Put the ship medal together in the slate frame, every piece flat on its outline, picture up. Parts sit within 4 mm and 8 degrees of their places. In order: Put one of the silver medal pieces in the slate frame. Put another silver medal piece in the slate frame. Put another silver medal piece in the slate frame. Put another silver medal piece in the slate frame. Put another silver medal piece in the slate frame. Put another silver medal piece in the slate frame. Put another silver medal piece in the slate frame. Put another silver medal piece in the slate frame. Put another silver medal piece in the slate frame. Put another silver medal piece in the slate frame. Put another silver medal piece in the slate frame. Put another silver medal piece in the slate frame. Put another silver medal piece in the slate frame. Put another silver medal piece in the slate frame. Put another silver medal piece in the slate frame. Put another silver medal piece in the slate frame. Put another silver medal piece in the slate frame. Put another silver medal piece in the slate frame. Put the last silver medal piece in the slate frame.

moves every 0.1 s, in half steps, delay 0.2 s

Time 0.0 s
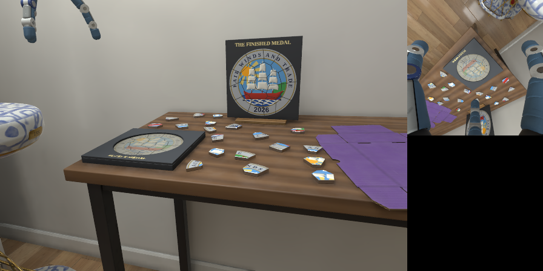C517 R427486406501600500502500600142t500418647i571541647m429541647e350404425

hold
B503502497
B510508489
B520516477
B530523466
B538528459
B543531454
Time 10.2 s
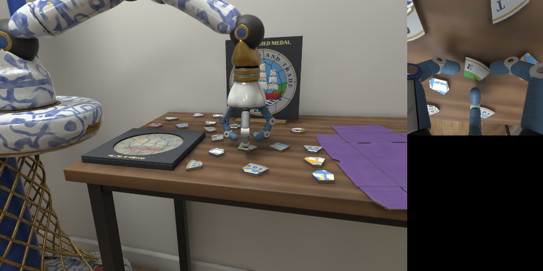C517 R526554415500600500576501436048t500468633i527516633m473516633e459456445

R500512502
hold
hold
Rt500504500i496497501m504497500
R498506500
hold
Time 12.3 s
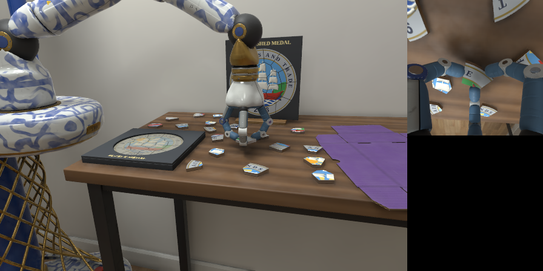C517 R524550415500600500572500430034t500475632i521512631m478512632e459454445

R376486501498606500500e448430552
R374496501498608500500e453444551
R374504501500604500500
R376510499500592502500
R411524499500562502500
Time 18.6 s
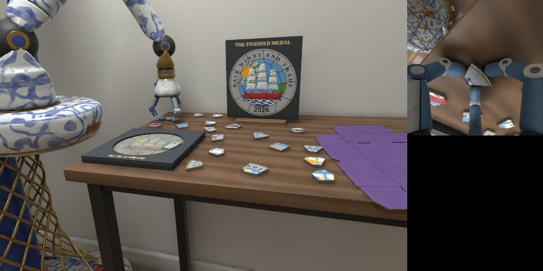C517 R471557498500600500600500501033t500476633i521512632m479512632e427428484

Ri499500501m504498501
Rt500500499i498499499m502499499
Rt500502498i495497497m505497497
Rt500505497i491496495m508495495
R498502500
Rm507496496
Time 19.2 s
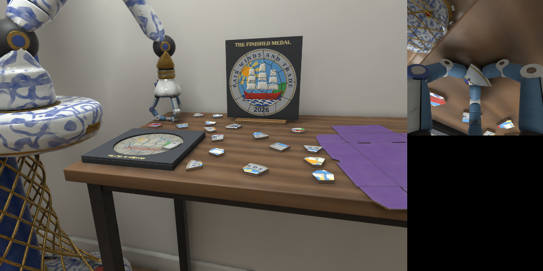C517 R471558498500600500600500501026t500478632i518510631m483510632e427428484

Ri493496496
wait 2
R500488500
R500472498500502500500
R500448486500518500500
R500434465500536500500e461462481
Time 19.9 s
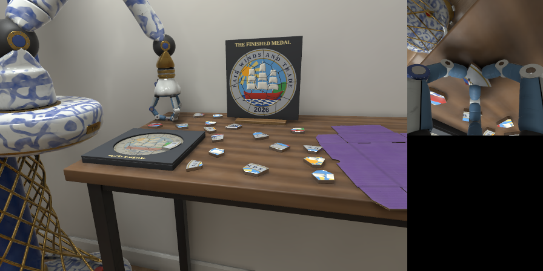C517 R471556498500600500600500501025t500478632i518510631m483510631e426428484

R501446425500560500500e468466472
R503470387500580500500
R505484367500594500500
R505488365498600500500
R504492369498604500500
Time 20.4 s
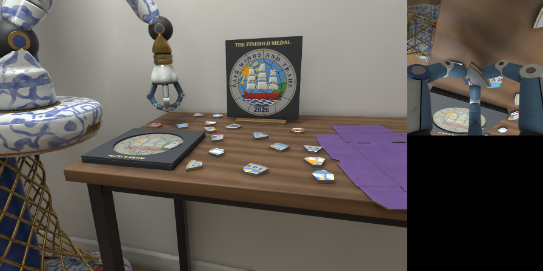C517 R471545479500600501589501453025t500478632i518510631m483510631e420420477

R504496371498606500500
R504500371498606500500
R504502371498604500500
R504506369498602500500e548524482
R505508367498598500500
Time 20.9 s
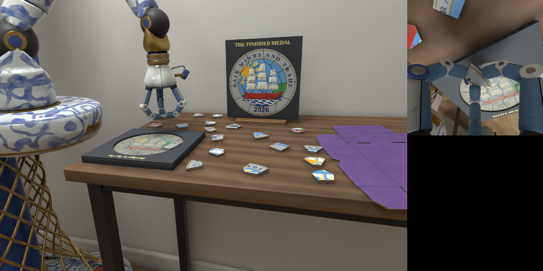C517 R473544445500600501513501401025t500478632i518510631m483510631e424419469

R504510369496588499500
R503514377498574500500
R502526415498550500500
R502534456498526500500
R500524486
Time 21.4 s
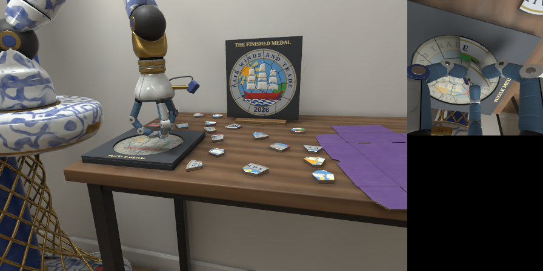C517 R474547412500600501439501421025t500478632i518510631m483510631e438427460

R499508496
hold
hold
R500504500
R500510500t500503498i495497497m506497497
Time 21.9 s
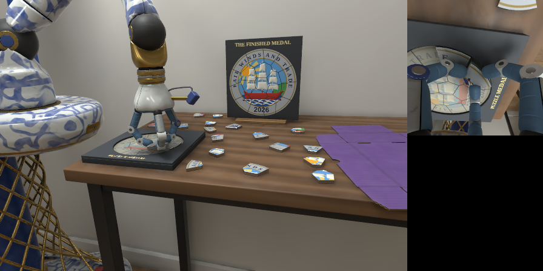C517 R474551409500600500434500425025t500478632i518510631m483510631e443431457

Rt500501499i498499499m502499499
Rt500499500i501500500m499500500
Rt500499500i501501500m499501500
R500500500t500498500i501501500m498501500
Rt500498500i502501500
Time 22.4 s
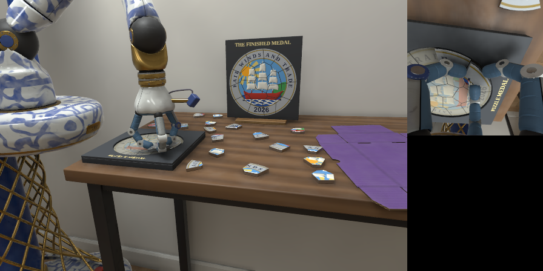C517 R474552409500600500434500425027t500477632i519510631m482510632e444432457

Rt500492500i507504500m493504500
Rt500492501i508505501m492505501
hold
hold
hold
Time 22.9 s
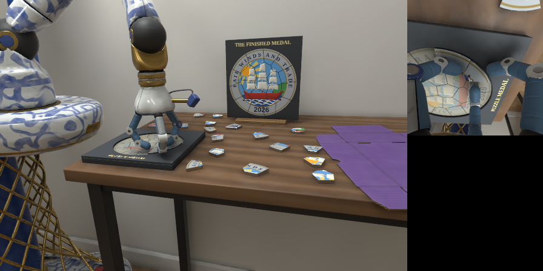C517 R474552409500600500434500425043t500469632i525514632m475514632e444432457

Rm499501500
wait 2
R500484502
R501468508500494500500
R505464531500466500500
R509472556502436500500
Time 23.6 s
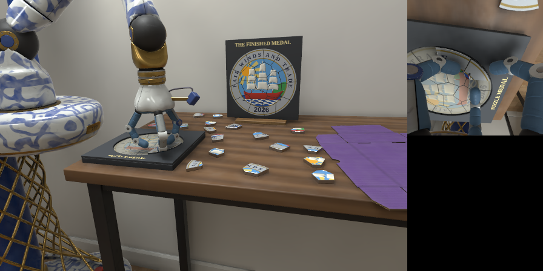C517 R474550409500600500435500424047t500468633i527515632m473516633e443431457

R512482571502414502500
R513488575500402502500e469478517
R511492575500396500500e471482513
R510494573502396500500
R509496566502396502500
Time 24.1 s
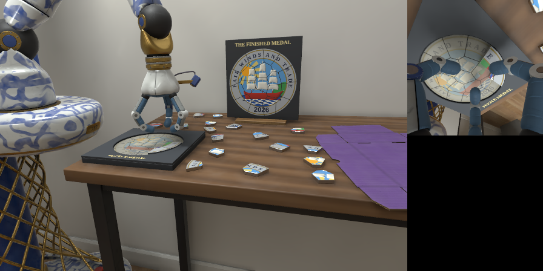C517 R477545425500600500496500400047t500468633i527515632m473516633e434424461

R511498565502396502500
R509500564502396500500
R509500564502396500500
R509502564502396500500
R511504565502398502500
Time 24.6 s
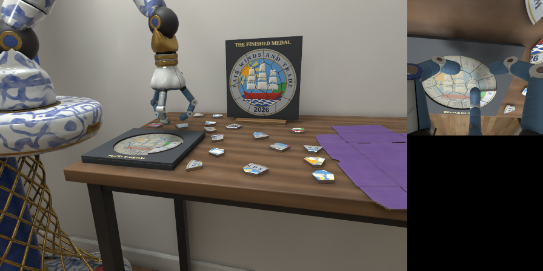C517 R479544442500600500579500439047t500468633i527515632m473516633e429420461

R511506567502398502500
R510506571502396500500e505506509
R511508577502396500500
R511514579502402500500
R510530563502424500500
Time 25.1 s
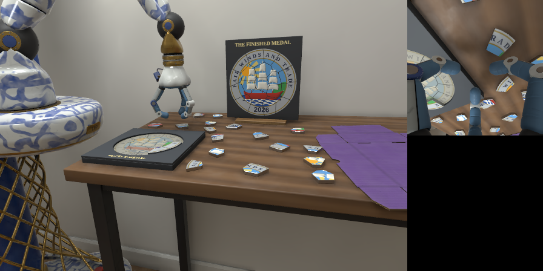C517 R482545460500600500596500528047t500468633i527515632m473516633e429421462

R506542538502450500500
R501530516500476500500
R499512504
hold
hold
